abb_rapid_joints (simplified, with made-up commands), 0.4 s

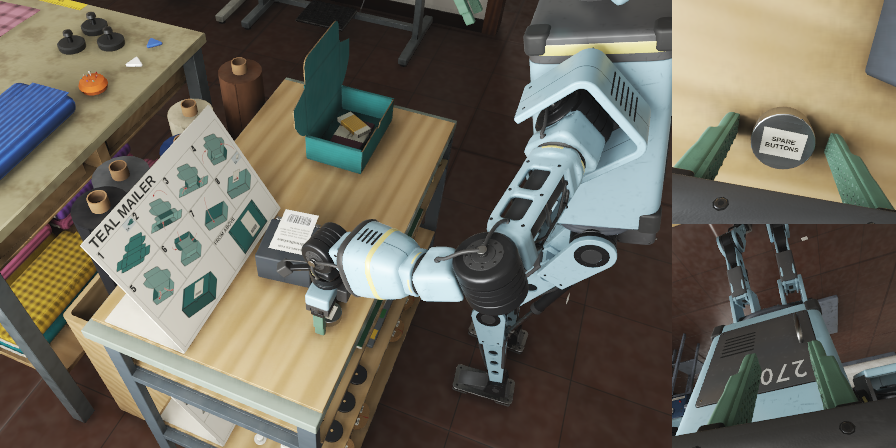R joints 122 30 -82 107 142 -102 91, 291 -93 1197, -55 3 -84, -7 -100 1, 43. L joints 54 81 -61 95 80 -69 14, 375 534 843, -1 0 -100, -1 -100 0, 77. Torso joints 481. Base. Camera 100 1165 1895, 25 -61 -75, -93 -38 0
T_ROB_R: MoveAbsJ [121.7,29.6,-82.3,107.4,141.5,-102.3,91.0], v10, fine, tool0;
T_ROB_R: g_MoveTo 43.4;
T_ROB_L: MoveAbsJ [54.5,80.7,-61.2,95.2,80.3,-68.8,13.8], v10, fine, tool0;
T_ROB_L: g_MoveTo 77.1;
Set_torso [480.6];
Set_base [0.0,0.0,0.0];

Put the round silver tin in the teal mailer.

T_ROB_L: g_MoveTo 61.1;
Set_base [-0.1,0.1,0.0];
